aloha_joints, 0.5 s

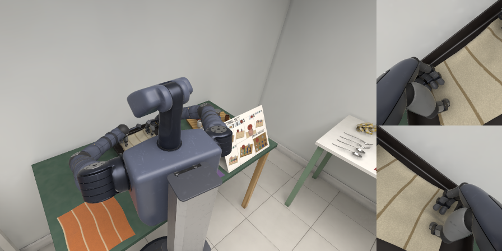R joints 77 29 -108 62 -107 26 -144, 696 -165 821, 0 11 -99, 97 24 3, 23, tips 15 29 124, 24 67 125, 6 67 124, -10 40 65, -21 39 59. L joints 59 12 -76 66 26 -60 68, 667 20 822, 3 -9 -100, -100 -7 -3, 28, tips 15 -26 125, 21 -68 125, 4 -68 125, -12 -69 122, -28 -71 109. Torso joints 721. Base. Camera -408 223 1760, 68 -43 -59, -49 -87 7
[1.025, 0.207, -1.322, 1.144, 0.461, -1.050, 1.181, 0.29, 0.015, -0.026, 0.125, 0.021, -0.068, 0.125, 0.004, -0.068, 0.125, -0.012, -0.069, 0.122, -0.028, -0.071, 0.109, 1.345, 0.502, -1.885, 1.079, -1.870, 0.460, -2.508, 0.23, 0.015, 0.029, 0.124, 0.024, 0.067, 0.125, 0.006, 0.067, 0.124, -0.010, 0.040, 0.065, -0.021, 0.039, 0.059, 0.721, 0.000, 0.000, 0.000]

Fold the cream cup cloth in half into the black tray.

[1.034, 0.189, -1.316, 1.090, 0.474, -1.024, 1.154, 0.29, 0.015, -0.025, 0.124, 0.021, -0.068, 0.125, 0.004, -0.068, 0.125, -0.012, -0.069, 0.122, -0.028, -0.071, 0.109, 1.336, 0.472, -1.872, 1.015, -1.802, 0.461, -2.585, 0.19, 0.015, 0.032, 0.123, 0.024, 0.065, 0.125, 0.006, 0.064, 0.125, -0.010, 0.040, 0.060, -0.021, 0.040, 0.055, 0.721, 0.000, 0.000, 0.000]
